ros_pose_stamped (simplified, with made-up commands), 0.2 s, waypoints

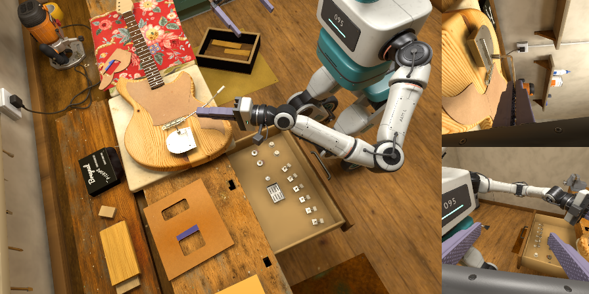R 404 -105 418, -27 89 -37, 96 25 -9, 128. L 686 99 346, 82 -57 -9, 12 1 99, 4. Camera 733 645 1124, -6 -46 -88, -91 38 -13
right_pose: {position: {x: 0.4044, y: -0.1054, z: 0.4181}, orientation: {x: -0.525, y: -0.639, z: -0.313, w: 0.467}}
right_gripper: {position: 0.1280}
left_pose: {position: {x: 0.6862, y: 0.0990, z: 0.3459}, orientation: {x: 0.641, y: 0.367, z: 0.290, w: 0.609}}
left_gripper: {position: 0.0036}

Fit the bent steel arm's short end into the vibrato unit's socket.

left_pose: {position: {x: 0.6862, y: 0.0992, z: 0.3399}, orientation: {x: 0.641, y: 0.367, z: 0.290, w: 0.609}}
left_gripper: {position: 0.0000}
